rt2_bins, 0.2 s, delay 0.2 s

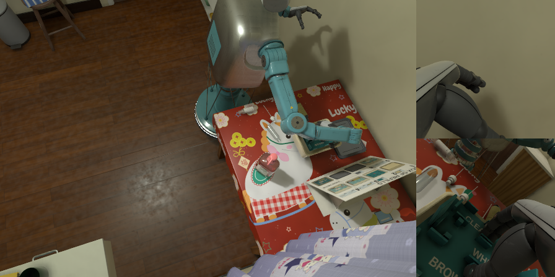R 352 -522 791, -3 -1 -100, -16 99 -1, 45, tips 15 14 124, 21 74 126, 4 74 125. L 461 100 942, 41 -90 -14, -90 -38 -22, 96, tips 15 12 123, 21 -106 124, 4 -106 125. Base. Camera -369 -939 2061, 10 36 -93, 98 -19 3

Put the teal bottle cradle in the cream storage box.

0 128 128 106 128 128 128 174 128 128 128 128 128 128 128 128 128 128 128 128 128 128 128 0 128 128 128 128 128 128 128 128 128 128 128 128
